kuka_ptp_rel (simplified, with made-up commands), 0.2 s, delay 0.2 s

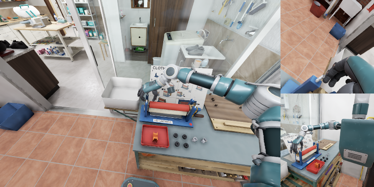R joints 90 34 -98 89 120 -54 -51, 530 19 170, -1 4 -100, -8 100 4, 44, tips 14 12 124, 21 72 125, 4 72 125, -12 107 122, -27 91 109. Torso joints 788. Base. Camera 135 8 630, 69 10 -72, 14 -99 0

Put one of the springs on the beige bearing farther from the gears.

PTP_REL {A1 2.40, A2 1.82, A3 0.72, A4 1.46, A5 1.52, A6 -2.06, A7 0.47}
GRIP(35.1)
SET_thumb({thumb_x -0.1, thumb_y 1.1, thumb_z 0.0})
SET_ring({ring_x -0.1, ring_y -2.6, ring_z 0.1})
SET_little({little_x 0.1, little_y -5.1, little_z 1.6})
SET_torso({t1 -2.5})
SET_base({forward 0.0, left 0.1, turn_left 0.05})
